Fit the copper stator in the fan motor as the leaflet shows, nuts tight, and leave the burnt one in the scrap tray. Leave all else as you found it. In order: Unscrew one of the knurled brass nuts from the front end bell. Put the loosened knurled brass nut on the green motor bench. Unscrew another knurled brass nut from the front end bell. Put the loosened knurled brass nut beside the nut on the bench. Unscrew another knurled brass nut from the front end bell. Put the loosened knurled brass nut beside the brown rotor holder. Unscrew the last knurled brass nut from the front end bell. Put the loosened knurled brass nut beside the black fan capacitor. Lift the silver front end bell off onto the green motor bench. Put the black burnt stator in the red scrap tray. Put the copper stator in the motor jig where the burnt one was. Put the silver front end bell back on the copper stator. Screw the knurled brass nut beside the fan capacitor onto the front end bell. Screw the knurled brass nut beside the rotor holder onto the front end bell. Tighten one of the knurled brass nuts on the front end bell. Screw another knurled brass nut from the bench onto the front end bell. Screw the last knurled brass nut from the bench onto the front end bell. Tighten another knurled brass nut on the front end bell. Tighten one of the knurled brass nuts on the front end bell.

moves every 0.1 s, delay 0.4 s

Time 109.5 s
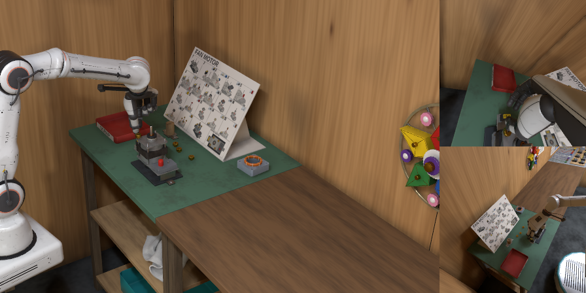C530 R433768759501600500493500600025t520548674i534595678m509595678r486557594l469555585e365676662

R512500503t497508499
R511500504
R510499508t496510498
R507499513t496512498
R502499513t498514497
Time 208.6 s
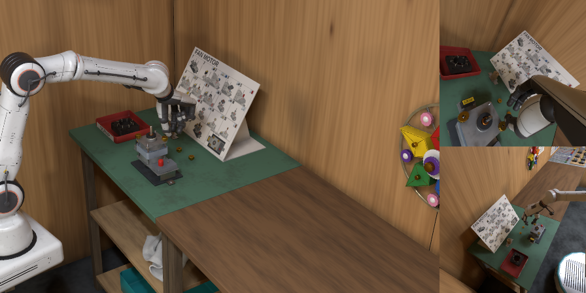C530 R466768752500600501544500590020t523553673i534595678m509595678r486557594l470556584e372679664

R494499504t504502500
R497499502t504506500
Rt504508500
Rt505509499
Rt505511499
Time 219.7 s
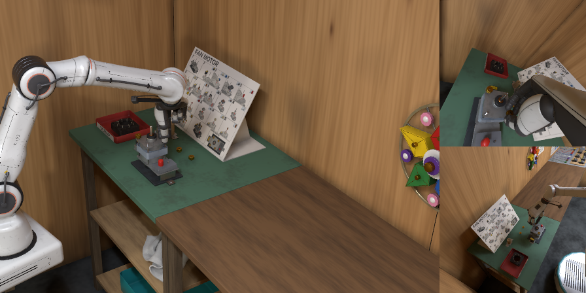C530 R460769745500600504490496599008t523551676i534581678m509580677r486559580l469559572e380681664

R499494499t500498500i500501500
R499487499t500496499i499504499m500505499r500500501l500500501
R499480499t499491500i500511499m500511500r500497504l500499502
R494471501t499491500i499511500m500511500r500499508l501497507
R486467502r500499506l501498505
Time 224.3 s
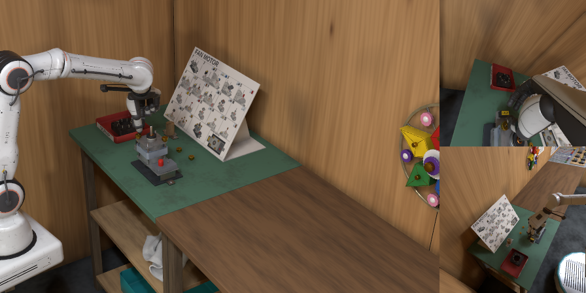C530 R436766757500600501494499600021t516553673i533595678m509595678r486557594l470555584e365677661

R502499505t507456502
R501493500t506460501
R500490494499499500500t504466500
R500491492501495500500t498511500
R500496490501491500500t496532500
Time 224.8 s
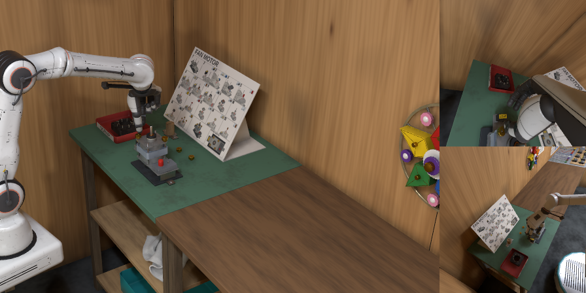C530 R437766761500600501494499600036t520538676i533595678m509595678r486557594l470555584e367677663

R500500485501486501500t497533499
R500501482501483501500
R501501480501482501500t500508499
R501502482501484501500
R500511487501488501500
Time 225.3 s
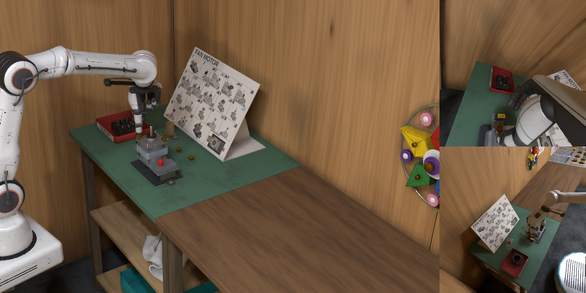C530 R437762759500600501486499599056t523518678i533595678m509595678r486557594l470555584e368678663

R499518493500493501500
R499513497
hold
hold
hold
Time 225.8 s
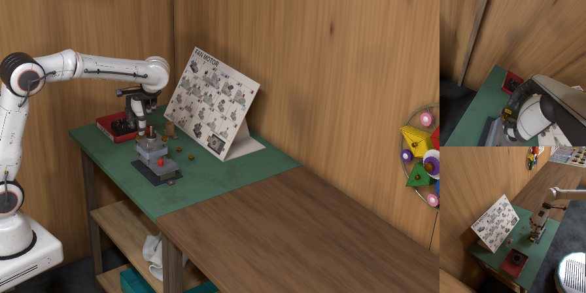C530 R437765751499600504458496591037t522537677i533595678m509595678r486557594l470555584e373679664

Rt499502500i500497500m500498500
Rt499504500i500495500m500496500
Rt500504500i500495500m500496500
Rt500505500i500495500m500496500
Rt500504500i500495500m500496500
Rt500504500i500494500m500496500
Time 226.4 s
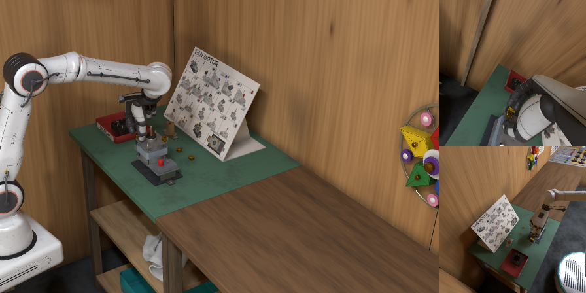C530 R437768750498600504457496590036t522537677i533595678m509595678r486557594l470555584e374679665

Rt500504500i500494500m500496500
Rt500504500i500494500m500496500
Rt500504500i500494500m500496500
Rt499500500i500499499m500495500
Rt500499500m500495500
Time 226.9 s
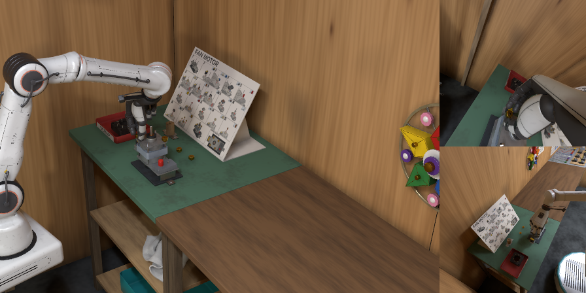C530 R437768750498600504457496590021t521544677i534586678m509588678r486557594l470555584e374679665

Ri500500499m500495500
Rt501507498i499496499m500498499
Rt502519494i498491497m500494496r500501497l501501497
Rt503528490i497486495m499489493r500500496l501501496
Rt502524492i498488496m499490495r500500496
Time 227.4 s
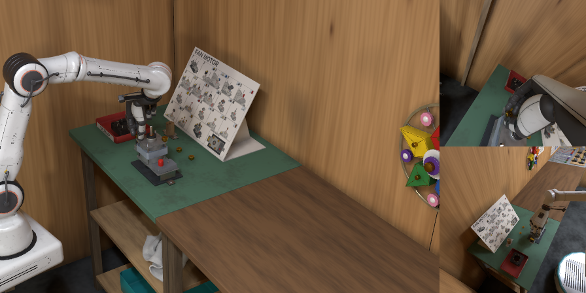C530 R437768750498600504457496590014t521546677i534582678m509581678r486557594l470555584e374679665

Rm499492496r500500496l501501496
Rt502525491i497486495m500491496r500500496
R500500499500501500500t502529489i496484494m500490495r500500496l500501497
R500500499500508500500t502532488i496482493m500489495r499501496l500500497
R499500499500515500500r499501496l500501497
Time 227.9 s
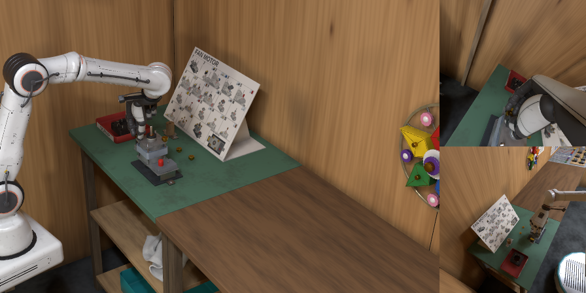C530 R437768750498600504457496590008t522550676i534581678m508578676r486557590l470556580e374679665

R499500499500519499500r500501496l500501497
R500499499500497500500r500501497l500501497
hold
Rt505530488m499487493r499502498l500501499
hold
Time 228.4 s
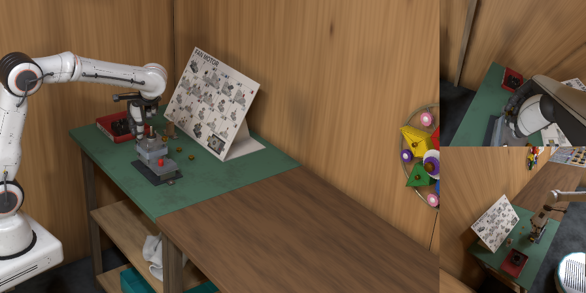C530 R437768750498600504471496596007t520550676i534580678m509579676r486558583l470558575e371678663

hold
Rt503523492i497487495m500491496r500501499
R500499500t501508498i499496499m500497499r500501500
Rt500499500i500501500m500501500r500499500
Rt500499500i500501500m500501500r500499500
R500497499t500499500i500502500m500502500
R500494499t500499500i500502500m500502500
R499487499t500495500i500506500m500507500r500500502l500499502
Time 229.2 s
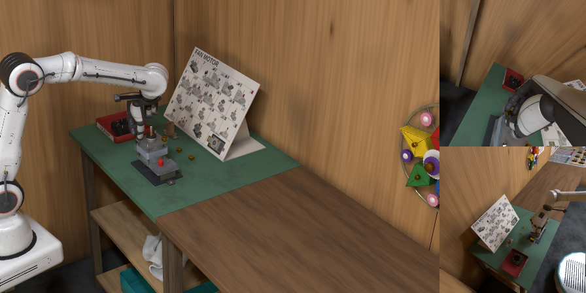C530 R437768750498600503466496594008t520550676i534581678m508579677r486560580l469560572e372678663

R500479500500501500500t500489500i499512500m500512501r500499503l500500504
R503472502500506500500t501491500m500511501r500498508l500498505
R506469504500511500500m500507501r500499506l501497508
R508475506500515500500
R510485507500517500500r500500503l501498504
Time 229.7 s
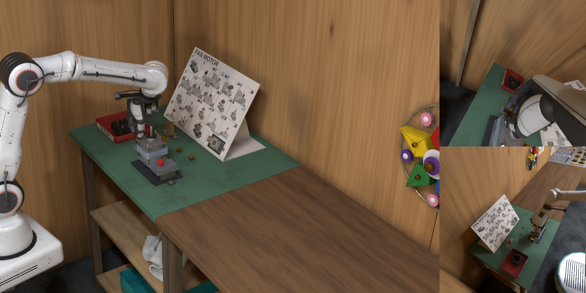C530 R437765750498600503465496594016t520547676i534585678m508583677r486559580l469559573e372678663

R510491508500518500500r500500503l501500502
R510495508500518500500r500500503l501500502
R510498508500518499500m501501500r500500503
R511500508500519499500r500500503
R510501508500519499500
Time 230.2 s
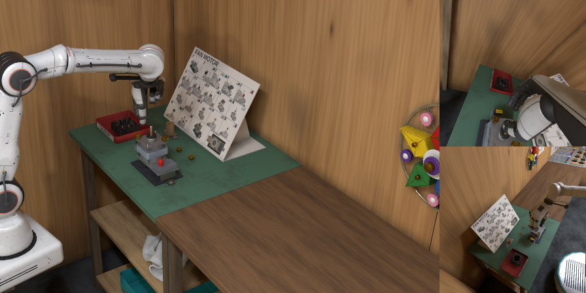C530 R441753753498600503486497599036t521538676i533595678m508595678r486557589l469556582e368677661

R510502508500518499500
R510502508500518499500
R510502508500519499500
R510502508500519499500
R510502508500518499500
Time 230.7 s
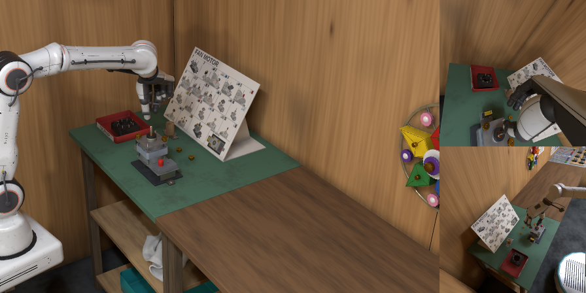C530 R447752757498600502521498598036t521538676i533595678m509595678r486557593l470556584e365676660

R510503508500518499500
R510503508500518499500
R510502508500518499500
R510502508499518499500
R511503508499518499500
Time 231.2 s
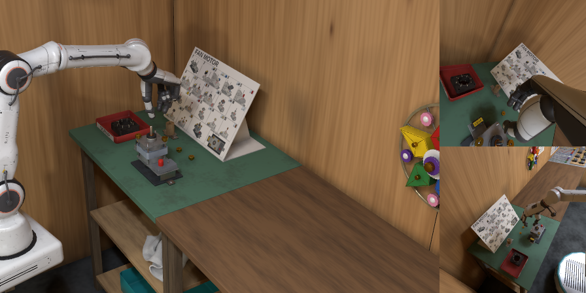C530 R453753762499600502554499584036t521538676i533595678m509596678r486557594l470556584e364676662

R511505508499518499500
R510506508499518499500
R510507508499519499500
R510509508499519500500
R511512508499518500500
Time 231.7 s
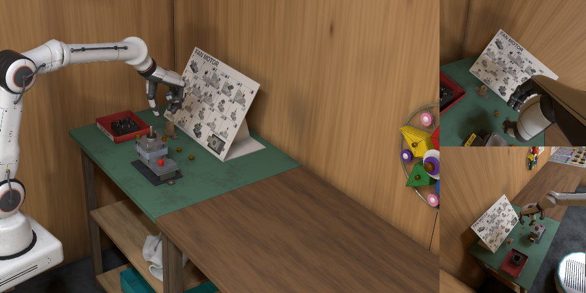C530 R459755767499600502579500561036t521538676i533595678m509596678r486557594l470556584e366678667

R511517508499518499500
R510523507499517499500
R508535506499514500500
R505545504500511500500
R502547502
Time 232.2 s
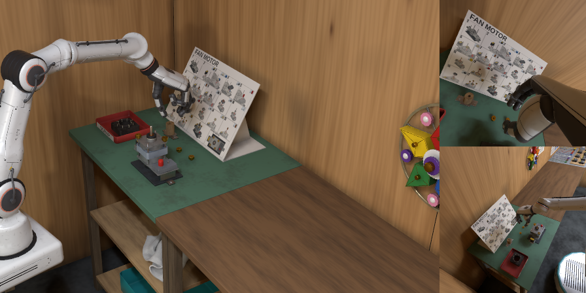C530 R466759771499600501595500530036t521538676i533595678m509596678r486557594l470556584e372682676

R500542500
R500533498
R500523498
R500511499
hold
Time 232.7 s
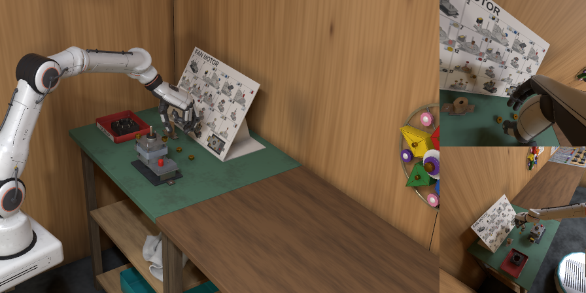C530 R470779774499600500600501507036t521538676i533595678m509596678r486557594l470556584e378688687

hold
hold
hold
R499506498500501498500t500502501i500496500m500497500
R499513497500501496500t500504501i500494500m500494500
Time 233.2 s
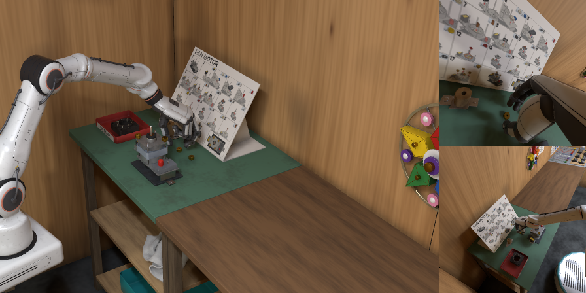C530 R470790774500600500600500507036t521538676i533595678m509596678r486557594l470556584e379690689

R499515498500501497500t500505500i500494500
R499511499t500506500i500494500m500494500
Rt500506500i500494500m500494500
Rt500505500i500494500m500494500
Rt500506500i500494500m500494500
Rt500507500i500494500m500494500
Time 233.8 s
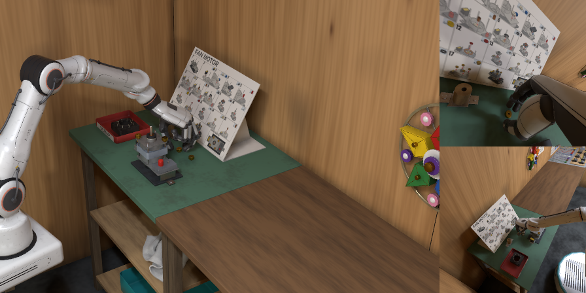C530 R470794774503600500600497506027t521541677i533590678m509590678r486557594l470556584e379690690

R500501498t500507499i500493499m500494499
Ri500497499m499497499
Rt501515495i499494498m499494497r500500497l500500498
Rt502523492i498491496m499491495r500500496l501500496
Rt502525491i497489495m499489494r500500496
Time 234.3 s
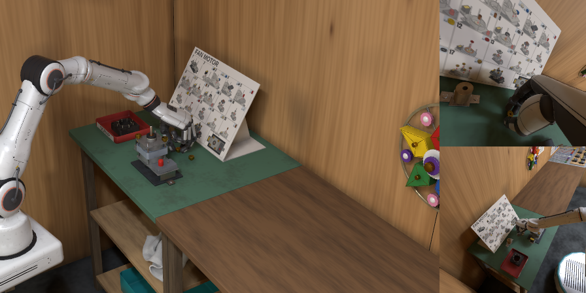C530 R470795774504600500600496506013t521547678i534581679m509582679r486557594l470556584e379691690

Rr500500496l501501496
R500498499t502522492i497488496r500500496l501501496
R500494499r500501496
R500486499r500501496l500501497
R500477499
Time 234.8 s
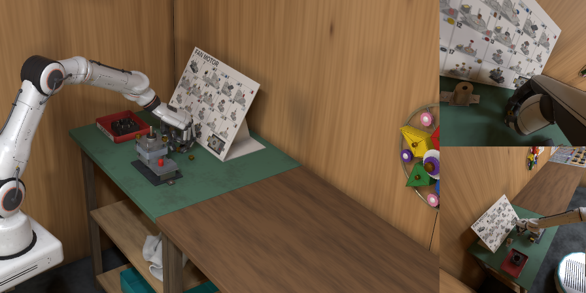C530 R470796774504600500600496506008t522551677i534580678m509580678r486557590l470556581e379691690

R500467499r499501496l500501497
R499460499
R498454498t501522492r499501497l500501498
R495452495
R485457487r500502498l500501499
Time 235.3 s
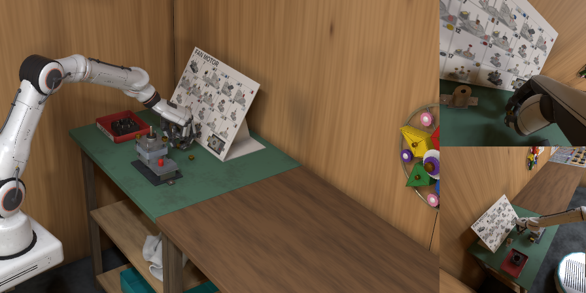C530 R470790774504600500600496506008t522551676i534580678m508580678r486558584l470558576e378689689

R475465480
R468476474
R466486472
R471496475
R478502482
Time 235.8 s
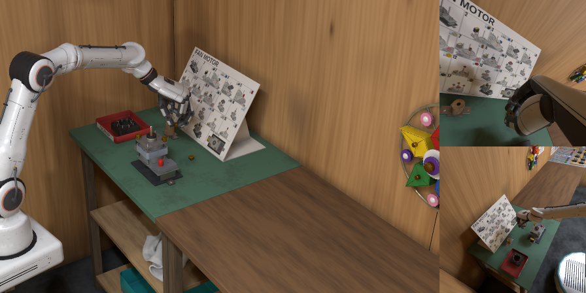C530 R467767772504600500600496506008t521551676i534580678m508580678r486559580l469559573e373684682

R489508490
R496510496
R500508499
hold
R500500499
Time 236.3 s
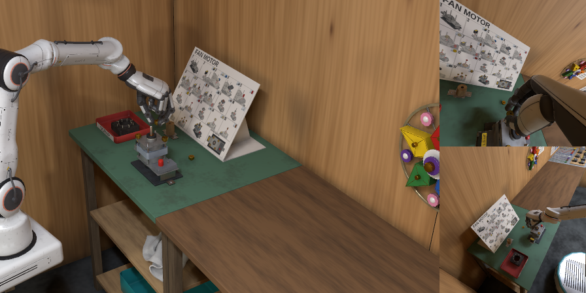C530 R451761760504600501600496506008t521551676i534579678m508580678r486560579l469559572e361677667

hold
hold
R500501500
R500503500i497487495m500490496r499501500
R500504500
R500504499
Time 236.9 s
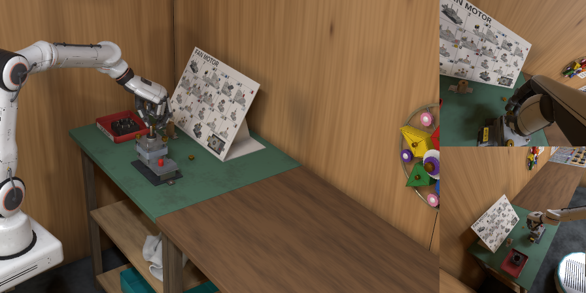C530 R450764759504600500600496506008t521551676i534579678m508580678r486560579l469559572e361677667

R500504499
R500505499
R499505499
R499504499
hold
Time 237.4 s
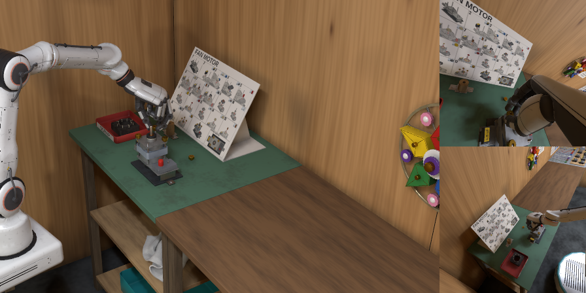C530 R450766759504600500600496506008t521551676i534579678m508580678r485561580l469559573e361677668

R499499499
hold
hold
hold
hold
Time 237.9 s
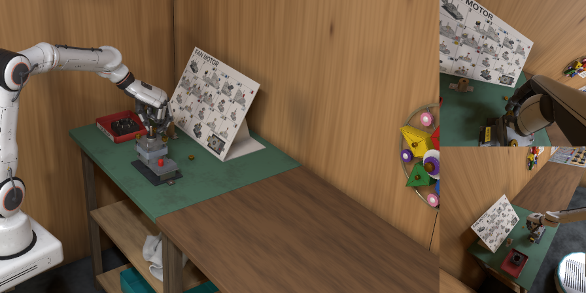C530 R450768759504600500600496506008t521551676i534579678m508581678r485561580l469559573e362677668

hold
Rt501514496i498492497m500493497
R499498499t500503499i500498499m500498499
Rt500499500i500501500m500501500
Rt500499500i500501500m500501500
R500499499500500502500t500498500i499501500m500502500
R502499499500499504500t500498500i500502500m500502500
R505500499t500494499i500508499m500507499r500499502l500499502
R508500499t501489500i500515499m500514499r500498506l500500504
R510499500t501489500i500511500m500511500r500498505l500498505
R512499502t501492500m500505500r500498509l501497508
R509499506t501496500
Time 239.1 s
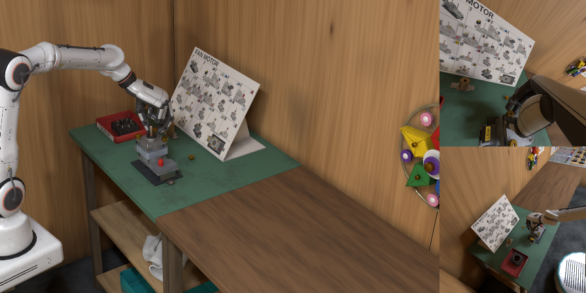C530 R451768759500600500600500507015t520547677i534583678m508584679r485561580l469559573e362677669

R507499509r500499506l501500502
R508500509t502504500l501500502
R511499506t502506500r500500502l501500502
R511499500t501508499
R509499494t499509499r500500501
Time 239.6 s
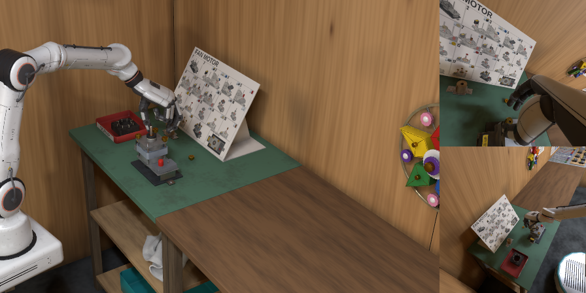C530 R455768761500600500600500507045t520530677i534596678m509596678r486557591l469556582e365679671

R504499489t498509499
R500499485t495508499
R498500483500500500500t491505499
R497500483t486503499
R494500483t484500499
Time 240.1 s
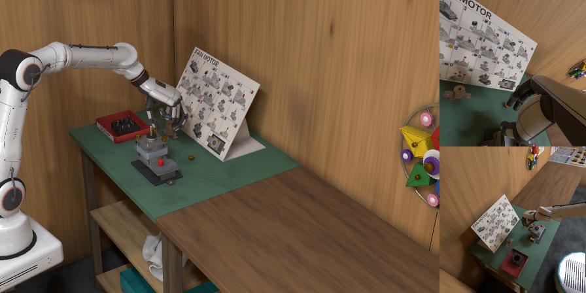C530 R460768763500600500600500507040t527534677i534596678m509596678r486557594l470556584e368680674

R490500484t478497500
R489499488t472493500
R491499493t467488501
R494501498t464484502
R499505502t467482502
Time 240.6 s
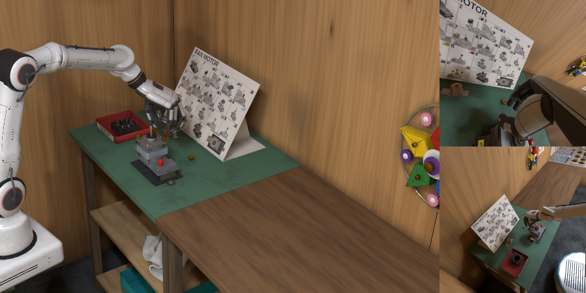C530 R458768759500600501600500505028t541546674i534596678m509596678r486557594l470556584e365678671

R503507505t471489499
R505505509t492496499
R507499509t512503501
R510498506t516507502
R510499502t520512501
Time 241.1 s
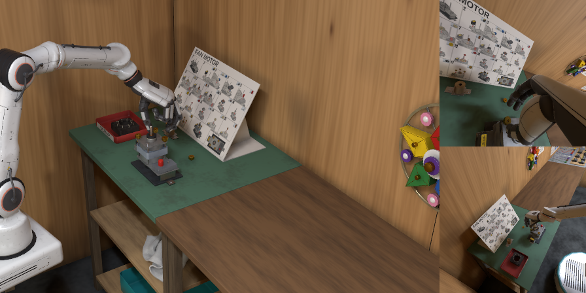C530 R455768760500600500600500505041t507533675i534596678m509596678r486557594l470556584e365678670

R510499498t522519500
R507500491t517524498
R502501485t507520497
R497500484t500509498
R496499486t496502500
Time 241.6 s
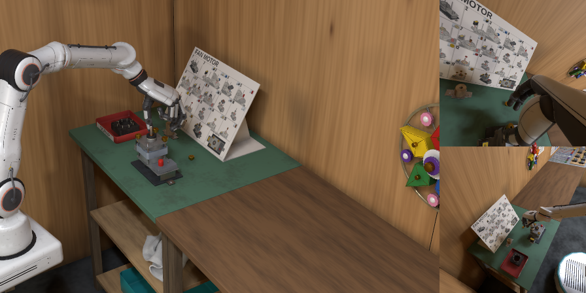C530 R459768763499600500600501507052t518522678i534596678m509596678r486557594l470556584e368680674

R492500487t493496501
R488500490t491490503
R487501496t490485504
R488501502t489478505
R491501506t488471506
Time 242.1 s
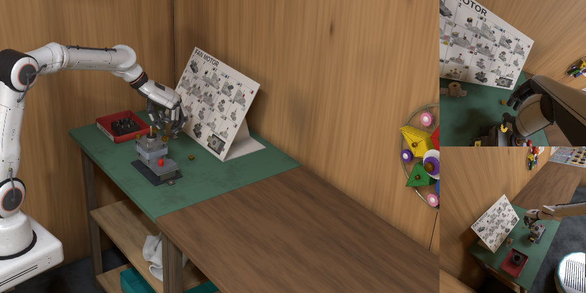C530 R459768758500600500600500506022t531553673i534596678m509596678r486557594l470556584e366679671

R493501509t489465507
R495501511t490460507
R496501511t494456507
R499502510t497454506
R502504507t499453505
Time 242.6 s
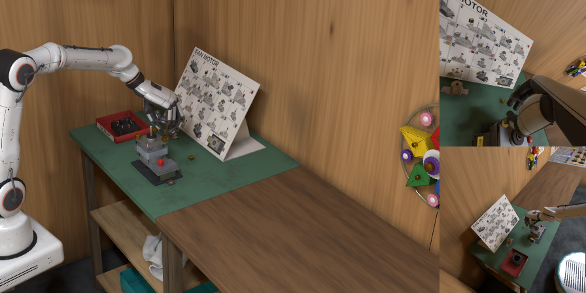C530 R457768758501600500600499506014t523560671i534596678m509596678r486557594l470556584e365678670

R503506500t501455503
R501507495t504458502
R496507490t505461502
R492508487t504464502
R489508485t502465501
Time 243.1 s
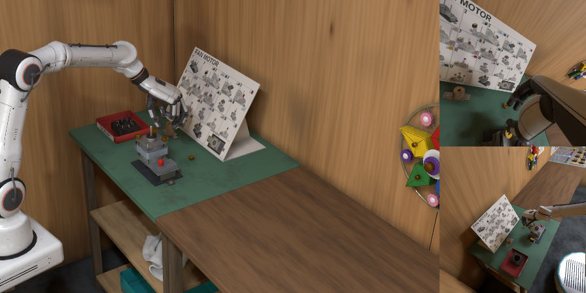C530 R461766763500600500600500507032t515542675i534596678m509596678r486557594l470556584e368680674

R487509485t498464501
R484509487t493463501
R480509489t489462502
R479511494t486460502
R481513500t485457502
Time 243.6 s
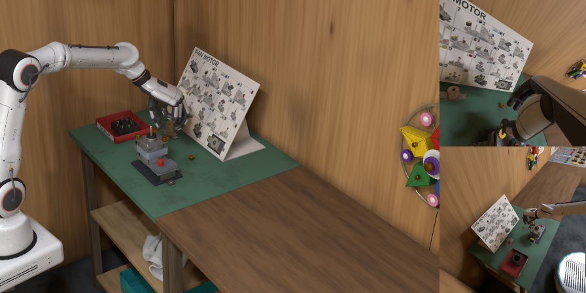C530 R462766759500600501600500506036t529539676i534596678m509596678r486557594l470556584e367679672

R486513506t484452502
R489513508t485450502
R490514505
hold
Rt494450502
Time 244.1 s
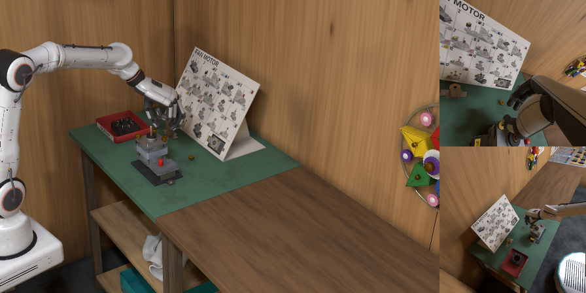C530 R458765758501600502600498505025t526549674i534596678m509596678r486557594l470556584e364678668

Rt496450503
Rt497450503
R492513497t498450503
R495512496t499450503
R496508496t499451502
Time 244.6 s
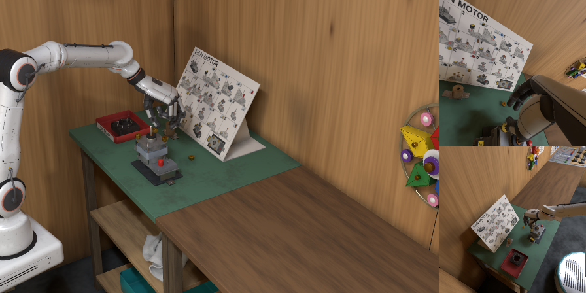C530 R458765760501600501600499506027t518548674i534596678m509596678r486557594l470556584e365678671

R496504497t499452502
R495499498
R492494498500499501500t498456501
R491494498500495499500t500505500
R490499498500491499500t502532500
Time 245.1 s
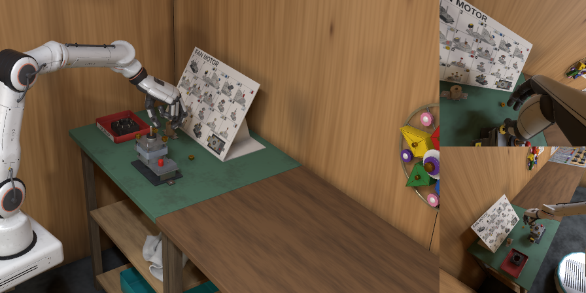C530 R460764759501600501600499507033t521542676i534596678m509596678r486557594l470556584e366679671

R487505498500486500500t502533499
R484505497500484500500t501520498
R483505496500483499500
R483507497501483499500
R488514497501488500500
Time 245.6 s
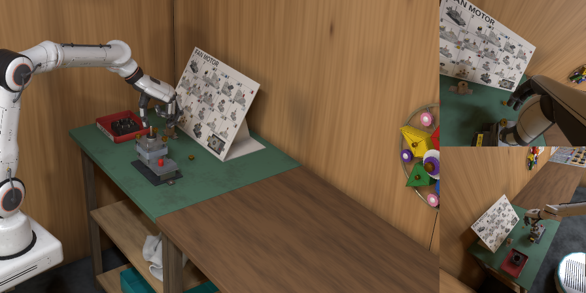C530 R455764759501600500599499517050t521524678i534596678m509596678r486557594l470556584e363678668

R494519498501494500500
R498514499
Rm501499500
hold
Rt501500501
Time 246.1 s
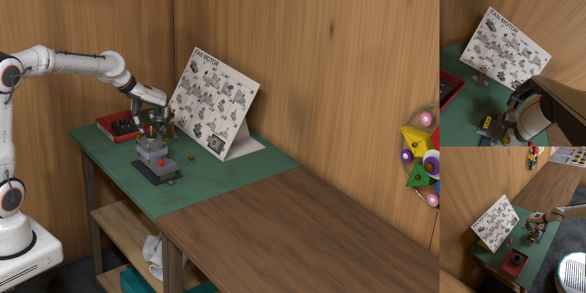C530 R448769758502600500590498543037t521537677i534596678m508596678r486557594l470556584e359676661

R500510498500501500500t502500501m500498500
R500509499499507500500m500497500
R500509499499514501500t502499501
R501509500500518500500
R501508500500518500500t504498501m500497499
